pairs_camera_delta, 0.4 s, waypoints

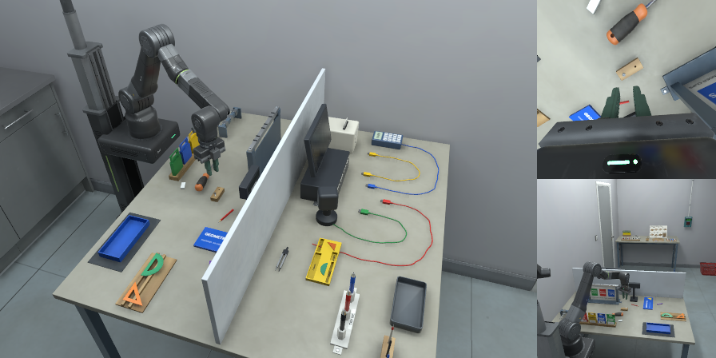R -212 -33 1651, 4 76 64, 73 -46 51, 22. Base. Camera 1162, -4 -77 -64

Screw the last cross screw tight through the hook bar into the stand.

position x=-2 y=+59 z=+41 rotation rx=-0.5 ry=-9.2 rz=-7.6 | base forward=+0 left=+0 turn_left=+0.0
